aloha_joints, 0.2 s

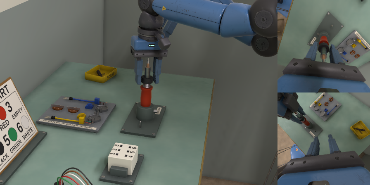R joints 49 2 125 37 -112 123, 411 -402 211, 52 26 -82, 46 -89 0, 32. L joints -48 47 47 0 -94 -42, 492 -236 134, 0 0 -100, 100 0 0, 42. Torso joints 728. Base. Camera 816 876 593, -24 -88 -40, -97 24 5
[-0.830, 0.821, 0.819, 0.003, -1.637, -0.741, 0.45, 0.848, 0.038, 2.183, 0.650, -1.959, 2.155, 0.35, 0.728, 0.000, 0.000, 0.000]

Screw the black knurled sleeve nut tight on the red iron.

[-0.829, 0.818, 0.824, 0.001, -1.638, -0.297, 0.45, 0.848, 0.038, 2.183, 0.650, -1.959, 2.155, 0.35, 0.728, 0.000, 0.000, 0.000]
